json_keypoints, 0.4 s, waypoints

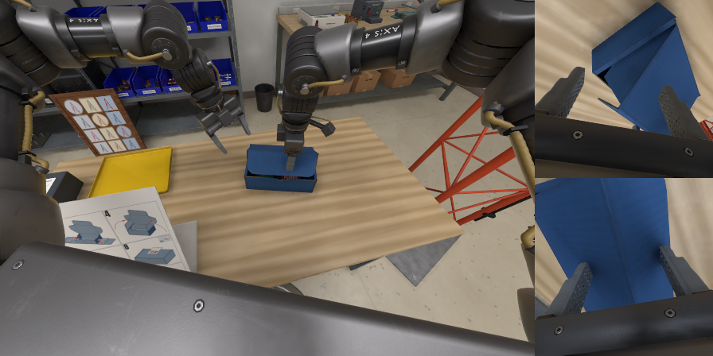R 519 11 150, 7 1 -100, -99 -10 -7, 78. L 525 186 182, 3 -32 -95, 75 -62 23, 85. Base. Head 10 54. Camera 122 13 560, 59 10 -80, 17 -98 0
{"right": {"points": [510.2, 9.7, 269.3, 567.4, 15.7, 153.2, 470.3, 5.9, 146.1]}, "left": {"points": [521.8, 224.2, 295.6, 564.7, 153.0, 194.3, 485.8, 218.5, 169.7]}, "base": [0.0, 0.0, 0.000], "head": [0.175, 0.934]}

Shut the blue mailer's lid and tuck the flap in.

{"right": {"points": [504.3, 9.4, 263.9, 565.3, 15.5, 154.3, 493.0, 8.2, 138.8]}, "left": {"points": [490.4, 230.9, 309.9, 513.2, 166.6, 201.3, 473.1, 245.5, 183.7]}, "base": [0.1, 0.0, 0.000]}
